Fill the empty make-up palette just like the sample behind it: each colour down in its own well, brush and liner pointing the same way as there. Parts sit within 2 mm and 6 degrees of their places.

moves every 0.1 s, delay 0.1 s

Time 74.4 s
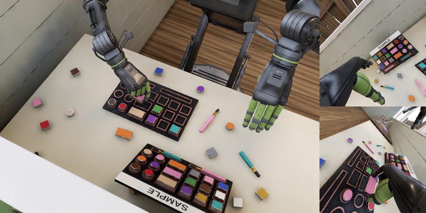C557 R480723400500599485586492449034t515512625i514578625m506545562r490543555l478542551e440683490 L559666352500600500547500588096t515512623i521394624m504394625r487393622l472396602e630663390

R505507498
R502504500500499500500
hold
R500500501
hold
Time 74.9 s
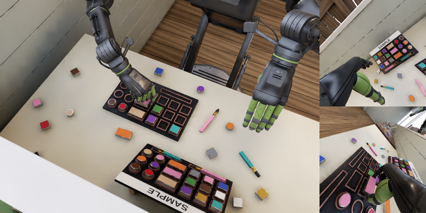C557 R483727398501599485589492456034t515512625i514578625m506545562r490543555l478542551e442685486 L559666353500600500547500588096t515512623i521394624m504394625r487393622l472396602e630663390

hold
hold
hold
R500498501
R499498501
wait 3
R500503501500499500500
R501507500
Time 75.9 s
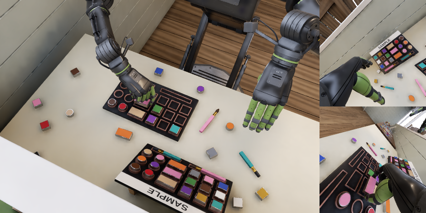C557 R483727398501599485589492456034t515512625i514578625m506545562r490543555l478542551e442685487 L559666352500600500547500588096t515512623i521394624m504394625r487393622l472396602e630663390

R501509500t500512499
R500507501
R499503504
R499501506
R499500504504500500500
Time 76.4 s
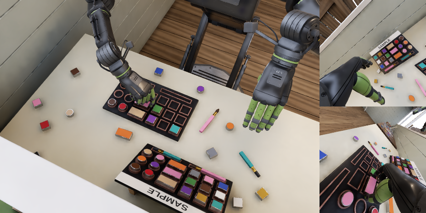C557 R483730399501599485590492456034t515512625i515578625m506545562r490543555l478542551e442687487 L559666352500600500547500588096t515512623i521394624m504394625r487393622l472396602e630663390

R499501501509500500500
R499502498514500499500
R499502496517500498500t500509499i502490499
R499500497512500498500t500503500i501497500
R499499500t500499500i500501500
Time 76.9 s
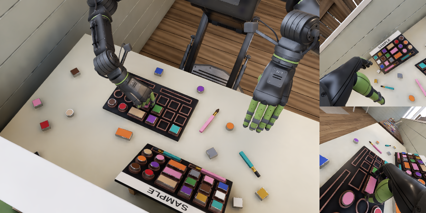C557 R483732398504600506590499456034t515513625i515579625m506545562r490543555l478542551e446685479 L559666352500600500547500588096t515512623i521394624m504394625r487393622l472396602e630663390

Rt500497500i499503500
R499499501t500496500i499504500
Ri500502500
Rt500496500
Rt499496500
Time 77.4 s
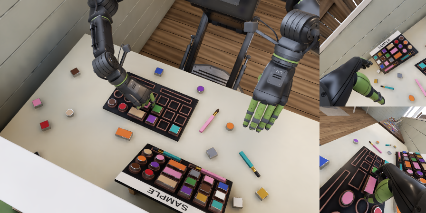C557 R483732398504600507590500456038t516511625i514583625m506545562r490543555l478542551e447685477 L559666353500600500547500588096t515512623i521394624m504394625r487393622l472396602e630663390

R500499501t499495500
R501498501
R500495501t499495500
R500491501
R500487501t499499500i500501500m500499502r500499502l500499501
R500484501t500505500i501495500m500499512r500497511l501497509
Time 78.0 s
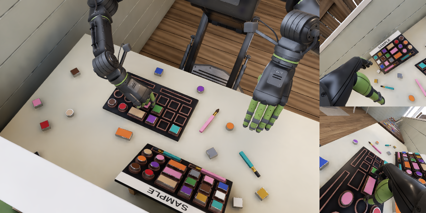C557 R483730398504600507590500456043t515506625i514583625m506545562r490543555l478542551e446684477 L559666352500600500547500588096t515512623i521394624m504394625r487393622l472396602e630663390

R498484497500506500500t500510500e496490500
R496485492499514500500t500510500i500495500
R493488486499522501500t501508500i500495500
R491492483499527501500t500501500i500494500r500500499
R490494481498529501500t500501500i500497500r500499500
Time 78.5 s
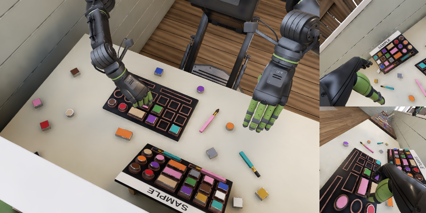C557 R481723394504600506580500439029t515516625i515577625m506544574r490540566l479539559e444680478 L559666352500600500547500588096t515512623i521394624m504394625r487393622l472396602e630663390

R490496481498529501500t500503499i500496499r500500499
R491497481499529501500t500502500i500501500r500500501
R491498481499529501500
R491500481499530501500
R491501481499530502500
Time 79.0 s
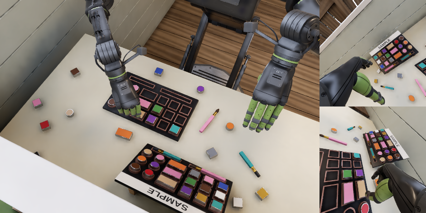C557 R475721383504600501537500407025t515519625i515574625m506544574r490540566l479539560e444678478 L559666352500600500547500588096t515512623i521394624m504394625r487393622l472396602e630663390

R491502481499530502500
R491504481500529502500
R492506482500527502500e514499481
R493507484500523501500
R494509489500518501500
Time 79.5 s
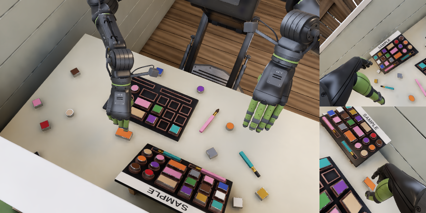C557 R470724372501600499484500401026t515518625i515575625m506544574r490540566l479539560e449678470 L559666352500600500547500588096t515512623i521394624m504394625r487393622l472396602e630663390

R496510493500513501500
R498508497500507501500
R499505500
hold
hold
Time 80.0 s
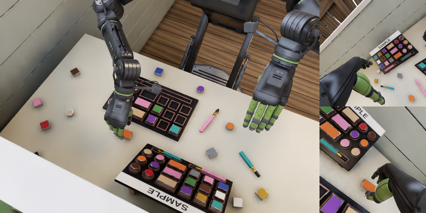C557 R468728368500600500464500407026t515518625i515575625m506544574r490540566l479539560e453680466 L559666352500600500547500588096t515512623i521394624m504394625r487393622l472396602e630663390

hold
R497503502
R495507502
R495509502
R498509501t500506500i500495500
R499509501
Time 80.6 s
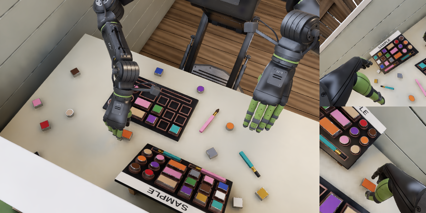C557 R467731369500600500464500407026t515518625i515575625m506544574r490540566l479539560e453681466 L559666352500600500547500588096t515512623i521394624m504394625r487393622l472396602e630663390

R500507501t500506500i500495500
R500504501t500505500i500495500
R500502501t500505500i500495500
Rt500506500i500495500
Rt500504499i500497499r500500499
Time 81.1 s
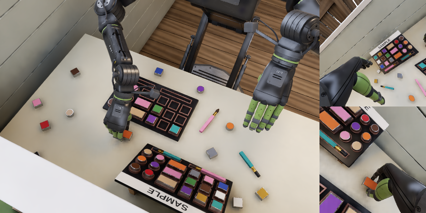C557 R467735368500600499464500407015t515526625i515568626m506544574r490540566l479539560e454683467 L559666352500600500547500588096t515512623i521394624m504394625r487393622l472396602e630663390

Rt501508498i501493498m500500498r500500498l500501498
R500498501t501512496i501488496m500500497r500500497l501500497
R500492501i501488497m500500497r500500497l501500497
R500484502t501512497i501488497m500500497r500500497l501501497
R502477506499501500500m500500497r500500497l501500498
R506474513498501500500m500500497r500500497l500500498
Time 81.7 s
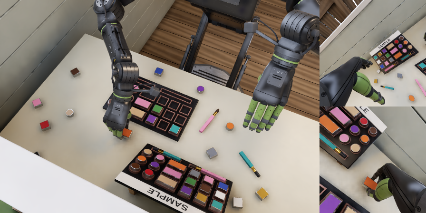C557 R467731369500600499464499407013t515527624i515567625m506544570r490540562l479540556e453682467 L559666352500600500547500588096t515512623i521394624m504394625r487393622l472396602e630663390

R512474525497502499500m500500497r500500497l500500498e484493515
R517477536496502499500e481496522
R521484543496503499500m500500497r500501497l500501498e483501525
R523491545496503499500
R524498546496503499500t500512497m500500497l500501498
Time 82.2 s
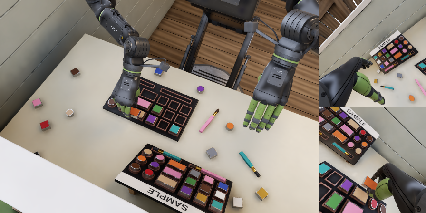C557 R475720385501600492460493409013t515527624i515567625m506544566r490540558l479540553e445680476 L559665353500600500547500588096t515512623i521394624m504394625r487393622l472396602e630663390

R523502545496503499500
R521507541496503499500m500501498r500501499l500501499
R518510535496502499500e497510517
R512513525498502500500
R508513516499501500500r499501499
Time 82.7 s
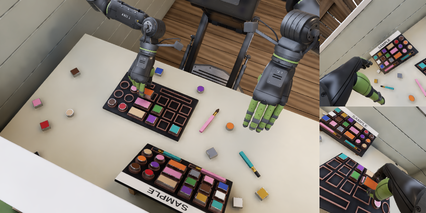C557 R486722405501599483455485412014t515527624i515567625m506545563r490542557l478542551e441685489 L559666353500600500547500588096t515512623i521394624m504394625r487393622l472396602e630663390

R504510508
R501505503
R500502502
hold
R501499501
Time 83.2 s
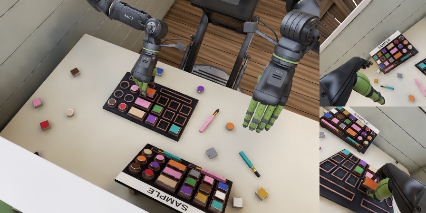C557 R488726408501598483455485412014t515527624i515567625m506545563r490542556l478542551e441688491 L559666352500600500547500588096t515512623i521394624m504394625r487393622l472396602e630663390

hold
hold
R501503501
R502507502
R502509502
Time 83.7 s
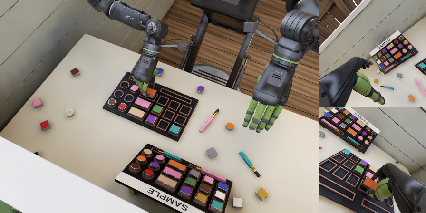C557 R488728408501599483455485412014t515527624i515567625m506545563r490542556l478542551e442688491 L559666352500600500547500588096t515512623i521394624m504394625r487393622l472396602e630663390

R500507501
R499504503
R498501506501500500500
R499500504504499500500
R499501501508500501500
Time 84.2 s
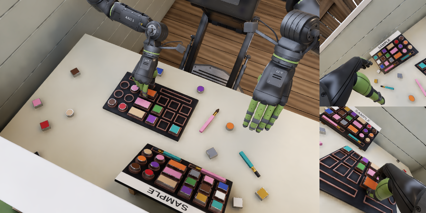C557 R488730409501599484455486412013t514528624i515568625m506545563r490542556l478542551e442690492 L559666352500600500547500588096t515512623i521394624m504394625r487393622l472396602e630663390

R500502499512500503500
R501501498513500505500t500508498i501490498r500501500
R501500499t500503499i500497499
R500499499502500501500t500499500i500501500r500499500
Rt500497500i500503500r500499500
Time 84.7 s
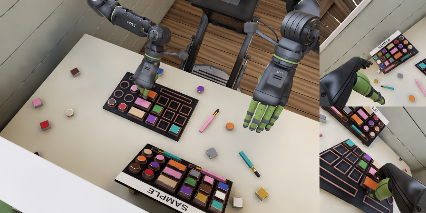C557 R488732409496600500455499411014t515527624i515568625m506545563r490543556l478542551e444688485 L559666352500600500547500588096t515512623i521394624m504394625r487393622l472396602e630663390

Rt500497500i500503500
R500499501500500500500
Ri500501500
hold
R500498501
R501497502
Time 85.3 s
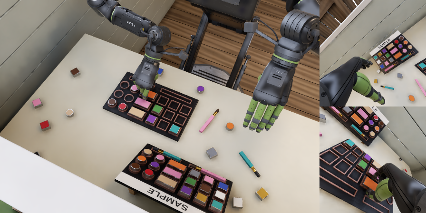C557 R488731409496600501455499411019t514524624i515571625m506545563r490542556l478542551e444688484 L559666352500600500547500588096t515512623i521394624m504394625r487393622l472396602e630663390

R501495502
R500492501t500499500m500499505r500500503l500499503
R500488501e498492496
R501484501t500496500i500502500m500500506r500499503
R510483503500498500500m500500506r500497504l501498503
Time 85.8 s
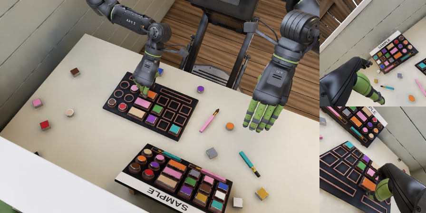C557 R488728409496600501455499411019t514523624i515571625m506544567r490542559l478541553e444686483 L559666352500600500547500588096t515512623i521394624m504394625r487393622l472396602e630663390

R522483504500495500500t501497500l501498503
R535487506500492499500m500499503r500499503l501499503
R545491507500490499500m500500502r500500502
R550495507500489499500l500500502
R550498507500489499500r500500502e521504475
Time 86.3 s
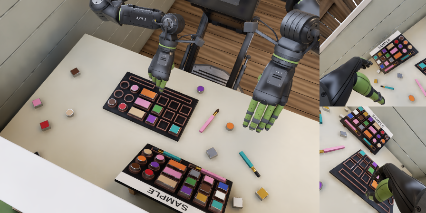C557 R505721411497600500467499406023t515520624i515574625m507543573r490539563l479539557e448686476 L559666352500600500547500588096t515512623i521394624m504394625r487393622l472396602e630663390

R550501508500488498500l500500502
R549503508499488498500r500501501
R545507508499490499500r500501501
R538510507500492499500r500501501
R527512505500494499500
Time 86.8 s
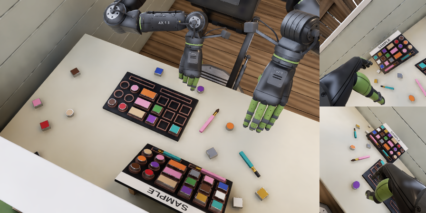C557 R531723414499600499487499401024t515520624i515574625m507544574r490540565l478539559e461690464 L559666352500600500547500588096t515512623i521394624m504394625r487393622l472396602e630663390

R517511503500496499500
R508508502500498499500
R502505502
Re498498500
R499500501
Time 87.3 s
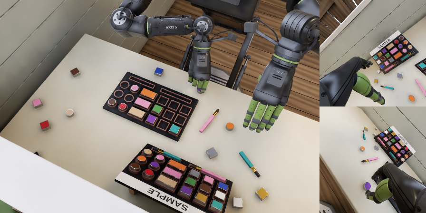C557 R538728415500600499492499400024t515520624i515574625m507544574r490540566l478539559e466694462 L559666352500600500547500588096t515512623i521394624m504394625r487393622l472396602e630663390

hold
hold
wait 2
R499506501
R499513501t500504500i501495500
R499513501
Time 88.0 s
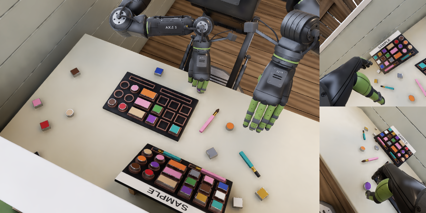C557 R538729415500600499492499400024t515520624i515574625m507544574r490540566l478539559e466693462 L559666352500600500547500588096t515512623i521394624m504394625r487393622l472396602e630663390

R499509501t500504500i500495500
R500505501t500504500i500495500m500500501
R500502501i500495500
Rt500504500i500495500
Rt500499500i500499500
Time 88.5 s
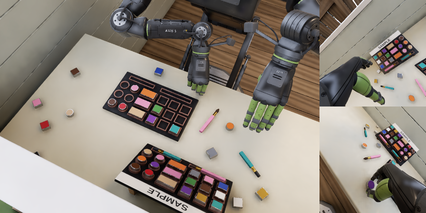C557 R538734415500600499492499400014t515525624i515566626m507544574r490540566l478539559e466696463 L559666352500600500547500588096t515512623i521394624m504394625r487393622l472396602e630663390

Rt500504499i500495498m500500499
R500498502t500508498i501491497m500500497r500500497l501501498
R500492502t501512497i502489497
R499485501m500500497r500500497l501500497
R493479499m500500497r500500497l501500498
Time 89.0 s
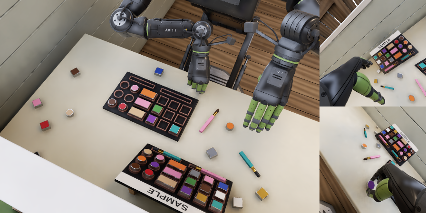C557 R538732415500600499492499400012t515526624i516564625m507544572r490540563l479540558e466695463 L559666352500600500547500588096t515512623i521394624m504394625r487393622l472396602e630663390

R485476498500499501500m500500497l500500498
R471477497500499503500i501490497m500500497r500500497l500500498e479480505
R459481495500500504500e472479512
R453485494500500504500m500500497r500501497l500501498e470481519
R451490494501500504500e471484523
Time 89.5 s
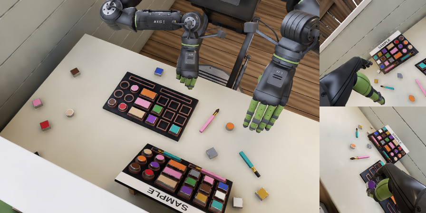C557 R523722413496600499492499400012t515527624i516564625m507544568r490540560l479540554e457687465 L559666352500600500547500588096t515512623i521394624m504394625r487393622l472396602e630663390

R451493493500500504500m500500497r500501498l500501498e473485525
R451496493500500505500e476488526
R451498493500500505500m500501498r500501498l500501498e479488526
R451500493500500504500e481489526
R450502493500501504500e484491525
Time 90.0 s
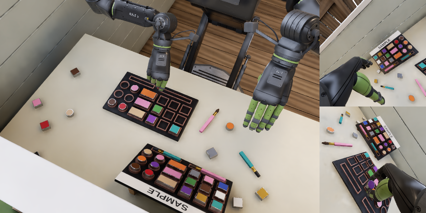C557 R496720409488599500493499400013t515527624i516564625m507544564r490541557l478541552e444680479 L559666352500600500547500588096t515512623i521394624m504394625r487393622l472396602e630663390

R451504493500501505500m500500499r499501499e486492523
R456507494500500504500
R463509495500500504500
R473510497
R483511498
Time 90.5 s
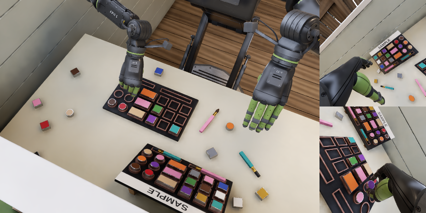C557 R473723405480598501492499400013t515527624i516564625m507545563r490542556l478542551e437676490 L559666352500600500547500588096t515512623i521394624m504394625r487393622l472396602e630663390

R492508499500500501500
R497504500
R500501501
hold
hold
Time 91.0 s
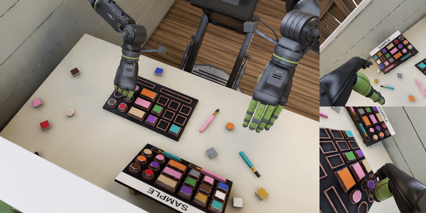C557 R469727405479598501492500400013t515527624i516564625m507545563r490542556l478542551e437677492 L559666352500600500547500588096t515512623i521394624m504394625r487393622l472396602e630663390

R501504501
R501508501499499500500
R501509501
R500507501
R502503501
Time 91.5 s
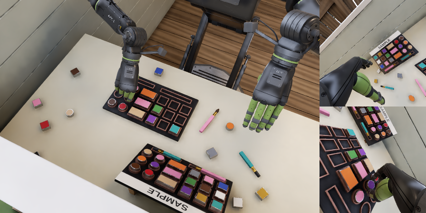C557 R470730405479598500493499400013t515527624i516564625m507545563r490542556l478542551e437679493 L559666352500600500547500588096t515512623i521394624m504394625r487393622l472396602e630663390

R503500500
R502500500500500495500
R500501501500500489500
R498501502499500486500
R497500501499500486500t503508498i501493498r500501500
